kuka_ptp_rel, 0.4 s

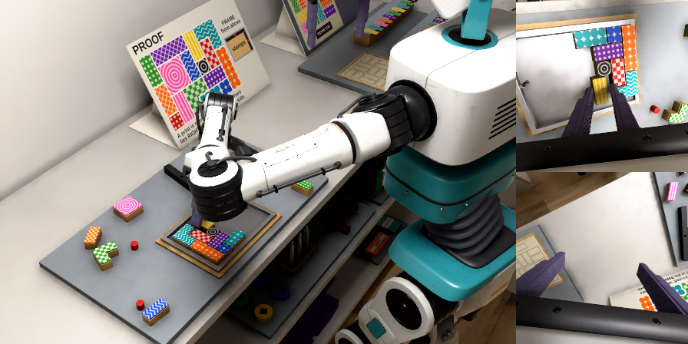R joints 104 20 -84 80 101 -103 76, 498 -82 263, 1 1 -100, 26 97 1, 128. L joints 57 80 -69 119 70 -97 55, 338 447 56, -8 28 -96, -28 91 30, 29. Torso joints 371. Base. Camera -518 945 992, 61 -47 -63, -61 -79 0

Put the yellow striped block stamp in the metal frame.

L: PTP_REL {A1 -0.31, A2 1.60, A3 0.11, A4 -0.30, A5 0.21, A6 1.01, A7 -1.56}
